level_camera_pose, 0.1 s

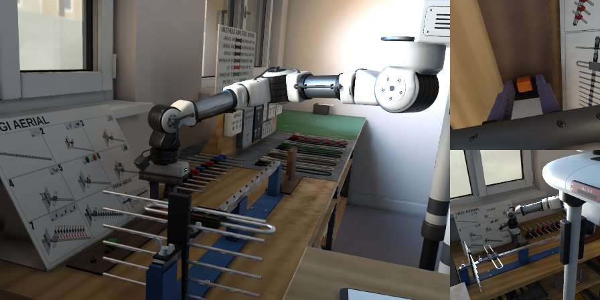R -131 382 1046, 0 100 0, -96 0 29, 33. Base. Camera 410, 1 21 98, 100 -6 0
R467596512500600500404500529033 B500500500

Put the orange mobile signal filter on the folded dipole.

R467595512500600500404500529000
